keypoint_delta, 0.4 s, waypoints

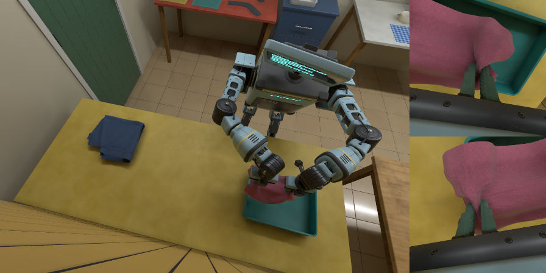R 277 907 247, 0 100 -1, 97 -1 -22, 12. L 423 908 208, -1 100 0, 97 1 -22, 10. Base. Camera 1126, 2 88 47, 100 -3 0

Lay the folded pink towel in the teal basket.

R497499500503501500493501502 L501500499500499500509499498 B519550500
